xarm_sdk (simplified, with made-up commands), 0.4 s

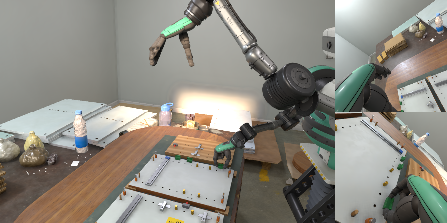R 389 -177 228, 1 0 -100, 98 -20 1, 13, tips 15 27 124, 15 65 126, 6 45 63, -10 42 56, -22 41 51. L 597 142 768, 0 0 -100, -100 0 0, 96, tips 15 12 123, 21 -106 124, 4 -106 125, -13 -107 122, -28 -104 102. Base. Camera 484 937 884, 15 -93 -33, -99 -16 2
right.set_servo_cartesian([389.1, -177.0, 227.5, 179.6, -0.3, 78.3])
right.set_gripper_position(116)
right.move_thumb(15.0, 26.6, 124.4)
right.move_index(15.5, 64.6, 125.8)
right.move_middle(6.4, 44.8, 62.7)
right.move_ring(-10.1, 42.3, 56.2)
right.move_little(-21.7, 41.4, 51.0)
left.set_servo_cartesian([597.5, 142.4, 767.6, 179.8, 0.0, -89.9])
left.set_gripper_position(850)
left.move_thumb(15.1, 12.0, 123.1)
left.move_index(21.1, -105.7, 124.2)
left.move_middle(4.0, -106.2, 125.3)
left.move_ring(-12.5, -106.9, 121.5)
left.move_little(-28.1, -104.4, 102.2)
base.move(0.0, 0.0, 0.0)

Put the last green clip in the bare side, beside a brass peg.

right.set_servo_cartesian([389.2, -177.2, 226.6, 179.6, -0.3, 78.3])
right.set_gripper_position(133)
right.move_thumb(15.0, 24.8, 124.4)
right.move_index(15.5, 66.1, 126.0)
right.move_ring(-10.6, 41.8, 56.6)
right.move_little(-21.0, 40.6, 51.7)
left.set_servo_cartesian([597.3, 142.5, 767.7, 179.8, 0.0, -89.9])
base.move(0.0, -0.1, 0.0)
